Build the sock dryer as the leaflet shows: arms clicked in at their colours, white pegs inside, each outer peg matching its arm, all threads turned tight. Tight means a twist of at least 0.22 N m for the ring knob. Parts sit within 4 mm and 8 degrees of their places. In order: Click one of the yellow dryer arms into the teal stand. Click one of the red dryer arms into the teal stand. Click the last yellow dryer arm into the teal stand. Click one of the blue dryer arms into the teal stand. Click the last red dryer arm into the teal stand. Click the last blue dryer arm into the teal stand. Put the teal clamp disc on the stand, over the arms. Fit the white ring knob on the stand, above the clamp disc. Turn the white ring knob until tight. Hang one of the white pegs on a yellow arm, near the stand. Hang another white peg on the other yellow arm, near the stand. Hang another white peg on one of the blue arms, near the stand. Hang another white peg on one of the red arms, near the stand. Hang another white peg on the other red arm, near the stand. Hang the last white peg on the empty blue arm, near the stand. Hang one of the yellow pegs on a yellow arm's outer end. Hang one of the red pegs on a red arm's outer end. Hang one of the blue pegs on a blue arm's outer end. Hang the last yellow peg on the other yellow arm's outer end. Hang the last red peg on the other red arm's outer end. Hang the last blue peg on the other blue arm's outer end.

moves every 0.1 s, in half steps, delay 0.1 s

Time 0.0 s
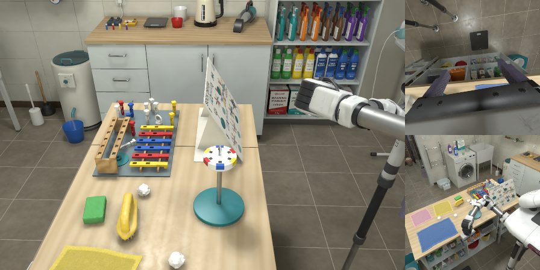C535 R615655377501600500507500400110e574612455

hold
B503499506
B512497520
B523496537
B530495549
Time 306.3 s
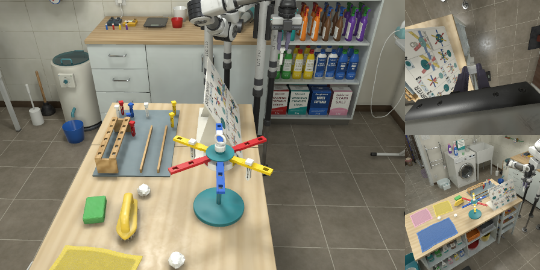C535 R581632592500600500600500498019e499600617

B500501499
B499504497
B497508495
B496513492
B495517489
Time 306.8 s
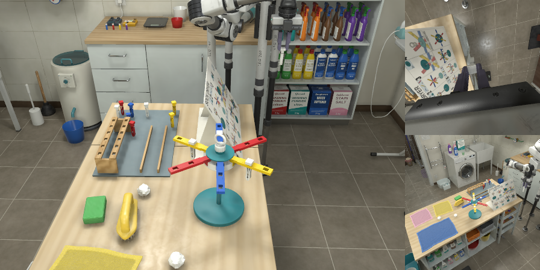C535 R582632591500600500600500497019e499600618

B494521486
B493524484
B492528482
B491531480
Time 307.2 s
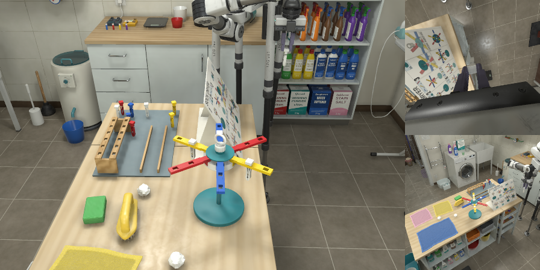C535 R585632589500600500600500492019e503600618

B490534478
B489537476
B489539474
B488541473
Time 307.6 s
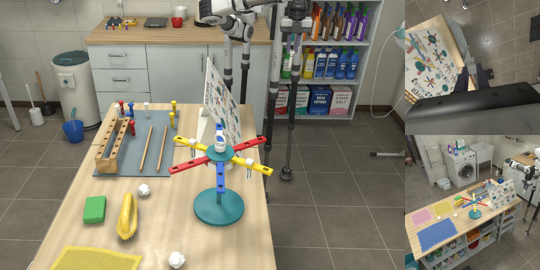C535 R590632584500600500599500485019e510600619

B488542473
B488543472
B488544471
B487545471
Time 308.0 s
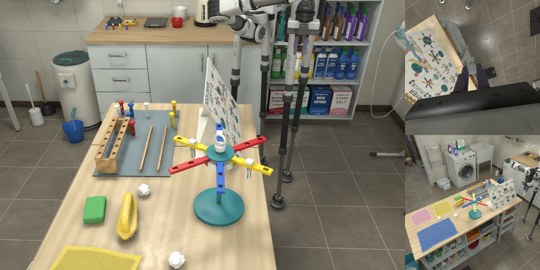C535 R595632577500600500597500477019e519600619

B487544471
B488543472
B488542472
B489541473
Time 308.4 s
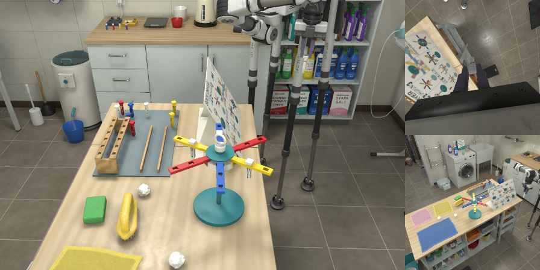C535 R600632571500600500595500469019e527600619

B489539474
B489537476
B490534478
B491531480
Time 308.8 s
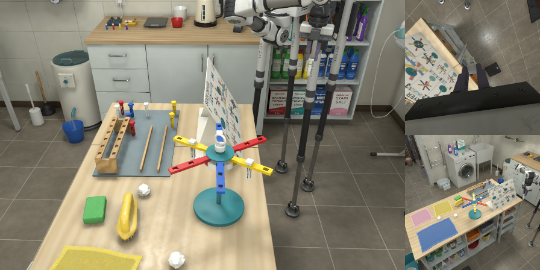C535 R604632564500600500592500461019e535600618

B492528482
B493524484
B494520487
B495516489
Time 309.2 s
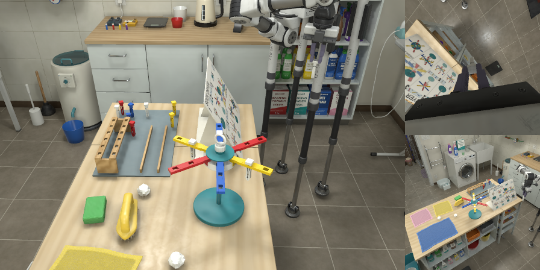C535 R606632559500600500590500457019e541600617

B496513492
R500500500 B498509494
hold
B500502499
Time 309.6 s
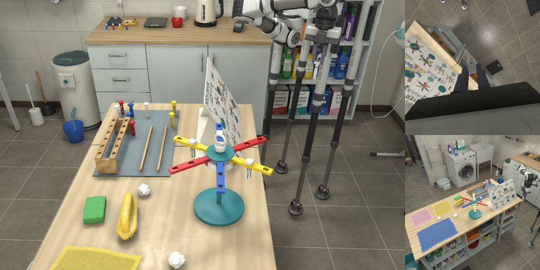C535 R607632557500600500589500455019e543600616

B501504497
B502508494
B503513491
B505518489
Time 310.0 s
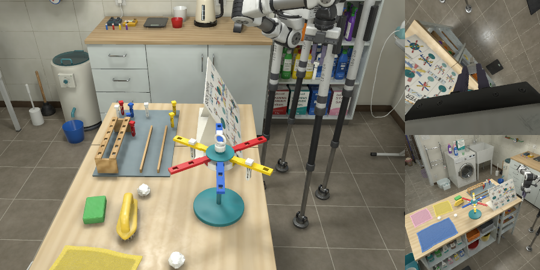C535 R606632556500600500589500454019e543600615

B506521486
B507525484
B508528482
B509531480
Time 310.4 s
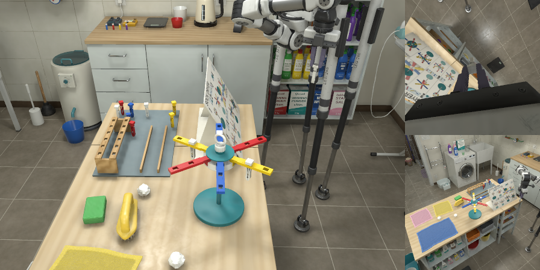C535 R603632548500600500586500450019e543600611

B510533477
B511536475
B511538474
B512540474
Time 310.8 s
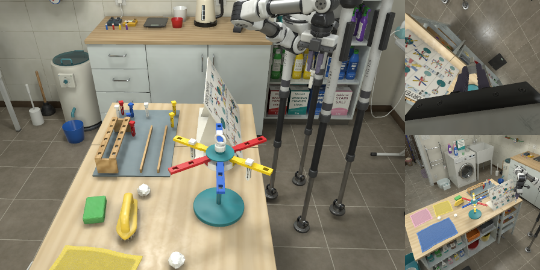C535 R597632538500600500583500444019e542600604

B512542473
B513543471
B513543471
B513544471
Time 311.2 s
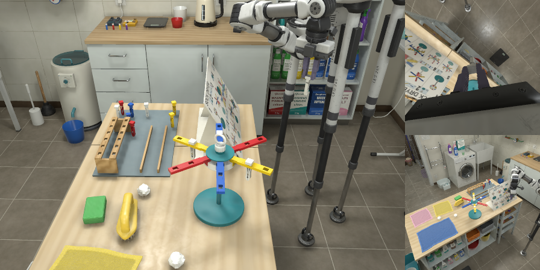C535 R590632524500600500578500437019e540600596

B513544471
B513543471
B513542472
B512541473
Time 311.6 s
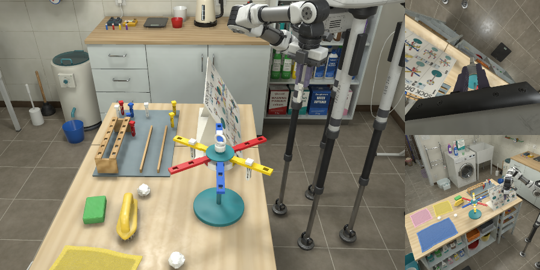C535 R581632512500600500572500430019e538600588

B512539474
B511537475
B510535476
B509532478
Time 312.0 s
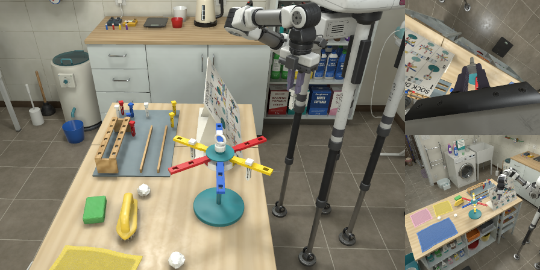C535 R572632501500600500566500425019e535600580

B509529481
B508526483
B506523485
B505519487
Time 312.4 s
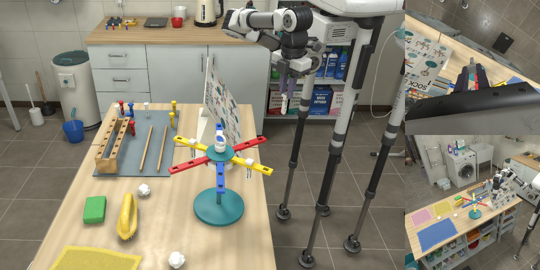C535 R565632494500600500562500421019e532600575

B504515490
B503510493
B502506496
B501503498
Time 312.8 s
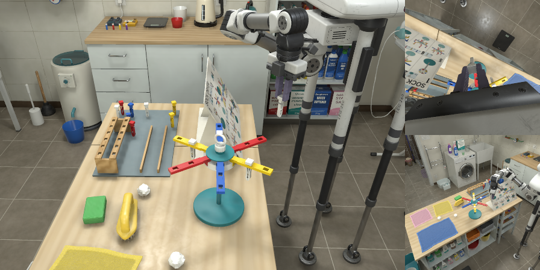C535 R561632491500600500559500420019e531600572

B501507495
B503515490
B505522486
B506523486
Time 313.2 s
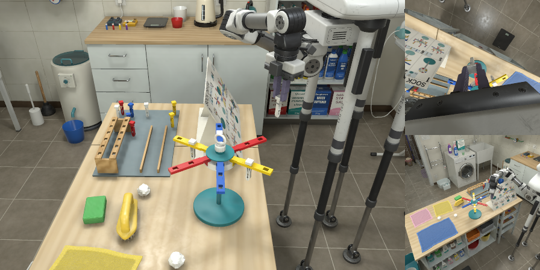C535 R559632489499600500558500418019e530600571

B505518489
B503509494
B504507494
B510513489
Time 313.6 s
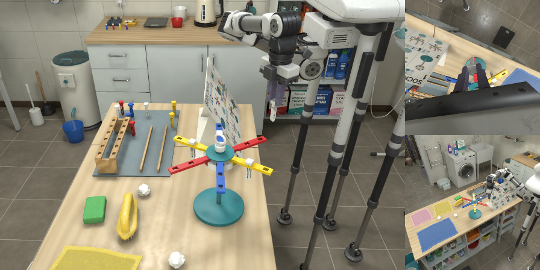C535 R555632485500600500555500417019e528600567

B517523483
B522530479
B522531478
B520528479
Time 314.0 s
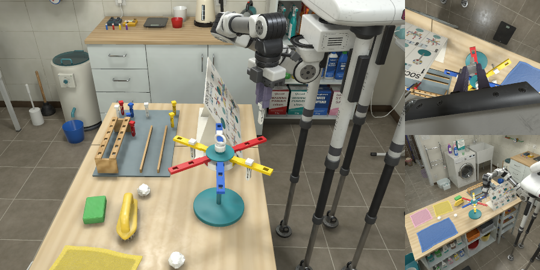C535 R543632480500600500551500414019e522600564

B515521484
B508512491
hold
hold
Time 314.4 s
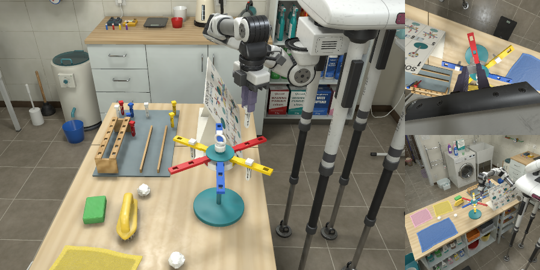C535 R534633476500600500547500412019e515600561

hold
hold
hold
hold
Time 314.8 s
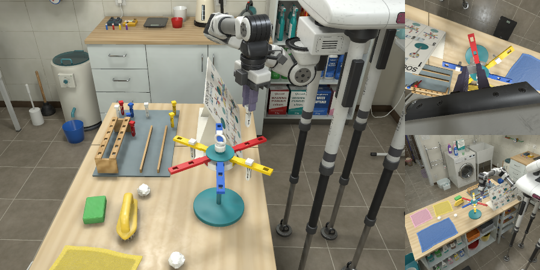C535 R535632477500600500547500412019e516600561

hold
R500508498
R502522496
R503540494
R503550494
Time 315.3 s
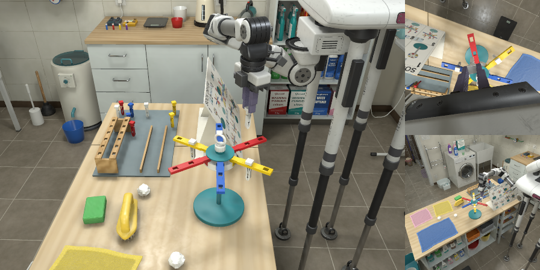C535 R535634476500600500547500412019e515601561

R501544494
R502530496
R502514498
hold
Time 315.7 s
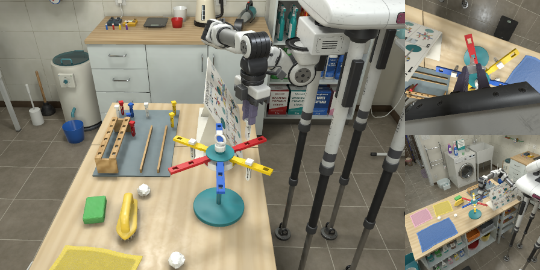C535 R535643475500600500547500412019e513605560

hold
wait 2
R498508498500498498500
R498516496
R498522496
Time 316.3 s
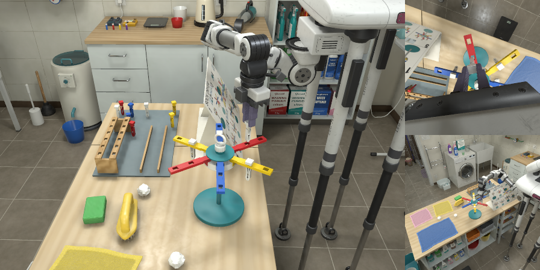C535 R535645475500600500548500412019e513606560

R500524500
R500534500
R500544500498500500500
R500552500
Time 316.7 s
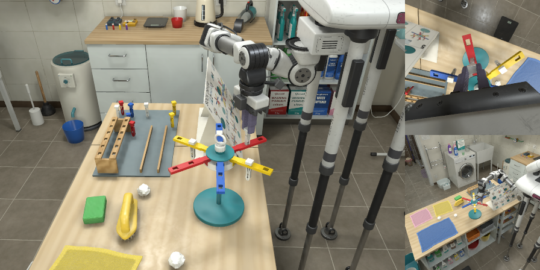C535 R535652474500600500548500412019e512609560

R500550500
R500540500
R500526500
R500512500
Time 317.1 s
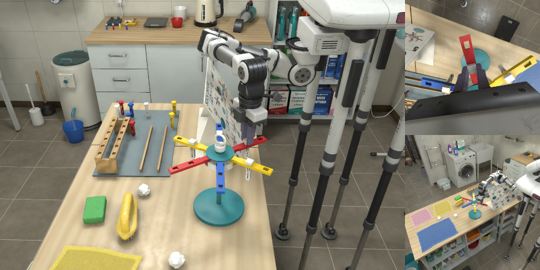C535 R535661474500600499548499412019e510613561

hold
R500502500
hold
R500502500500500500511
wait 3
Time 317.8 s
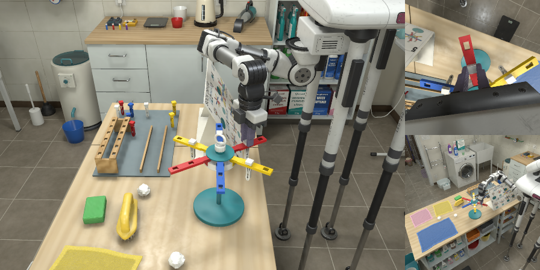C535 R535662475500600499548499412020e510614561

R500498500
R500490500
R500480500
R500464500
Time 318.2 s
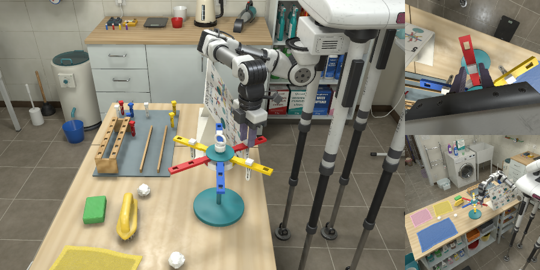C535 R535661475500600499548499412030e510614561

R500448500
R500440500
R502442500
R500456500
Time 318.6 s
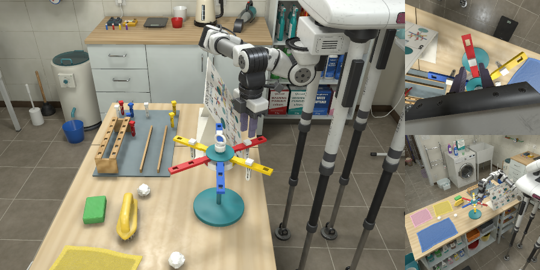C535 R535651475500600499548499412030e511610561

R500474500
R500490500
R500498500
R500500500
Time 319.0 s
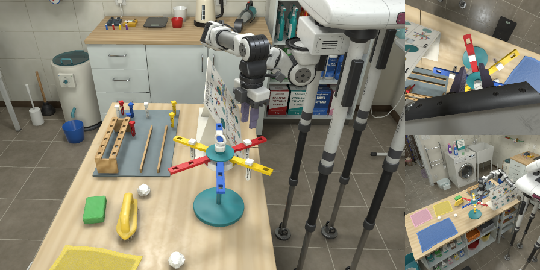C535 R535645474501600499548499412030e513607560

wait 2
B500496498
B500490495
B500484491
B500477487
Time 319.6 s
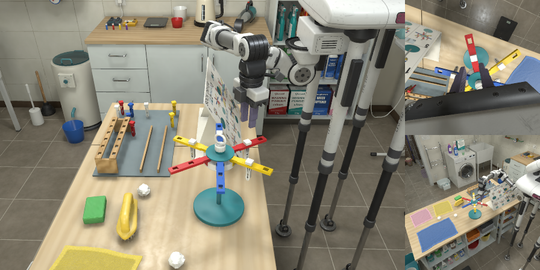C535 R534645477500600499548499412030e513607563

B499472483
B499467481
B499464479
B500461477
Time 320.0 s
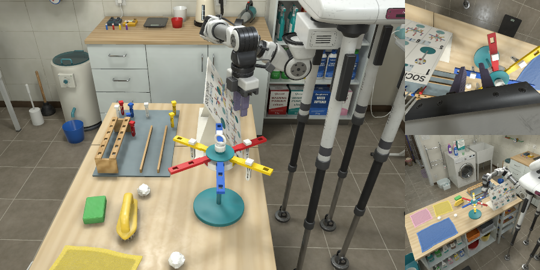C535 R530645494500600499543499410030e512607581

B499460476
B499460476
B499461477
B500463478
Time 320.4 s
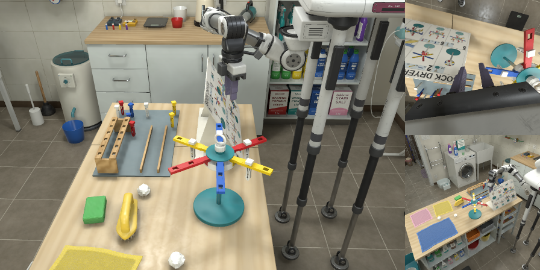C535 R524645521500600499537499407030e513607609

B500466480
B499470483
B499475486
B500481489
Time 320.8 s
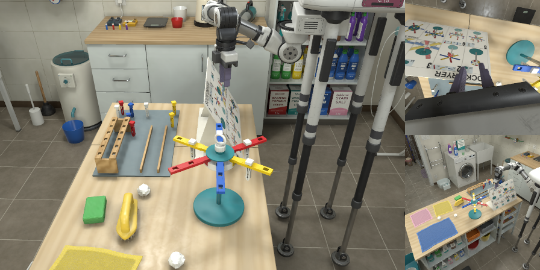C535 R521645544500600499531499405030e515607633

B500488493
hold
hold
hold
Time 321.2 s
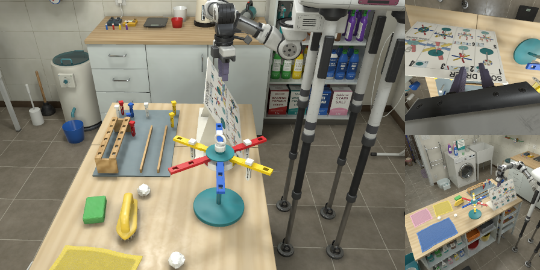C535 R521645553500600499529499404030e517607641

hold
hold
hold
hold
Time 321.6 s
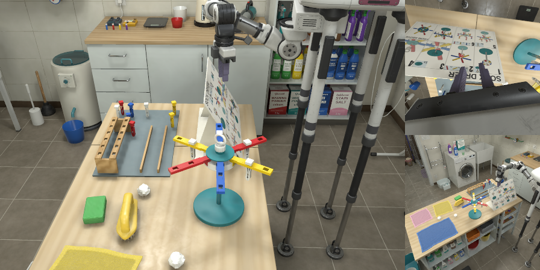C535 R521645553500600499529499404030e516607641

R489500507500500500503
R476498517500502500500
R451498531500504500500
R430500546500504500500
